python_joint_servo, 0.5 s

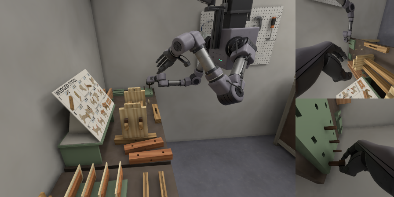R joints 11 11 80 -47 -48 12, 561 -483 877, 8 -77 -63, 98 -6 21, 6, tips 15 31 125, 22 62 126, 5 43 74, -11 40 66, -27 38 59. L joints 40 45 117 97 -94 -78, 525 277 1204, 67 -25 -70, 35 94 0, 46, tips 15 -16 124, 23 -77 125, 5 -77 125, -14 -78 122, -35 -78 109. Torso joints 624. Base. Camera 619 1123 1416, -2 -91 -40, -100 4 -5
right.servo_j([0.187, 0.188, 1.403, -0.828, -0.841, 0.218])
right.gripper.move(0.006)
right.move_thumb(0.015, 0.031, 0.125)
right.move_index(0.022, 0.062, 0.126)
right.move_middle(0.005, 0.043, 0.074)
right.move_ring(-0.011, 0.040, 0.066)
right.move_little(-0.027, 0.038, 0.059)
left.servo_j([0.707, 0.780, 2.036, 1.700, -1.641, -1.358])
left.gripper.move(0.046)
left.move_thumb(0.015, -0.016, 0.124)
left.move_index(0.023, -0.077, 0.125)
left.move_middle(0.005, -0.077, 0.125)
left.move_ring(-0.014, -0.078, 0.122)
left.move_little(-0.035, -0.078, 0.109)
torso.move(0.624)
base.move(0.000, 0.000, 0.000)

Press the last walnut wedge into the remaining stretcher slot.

right.gripper.move(0.000)
right.move_thumb(0.017, 0.054, 0.116)
right.move_index(0.020, 0.041, 0.117)
right.move_middle(0.005, 0.043, 0.069)
right.move_ring(-0.011, 0.040, 0.061)
right.move_little(-0.027, 0.038, 0.056)
left.move_middle(0.005, -0.078, 0.125)
left.move_ring(-0.013, -0.078, 0.122)
left.move_little(-0.034, -0.077, 0.110)
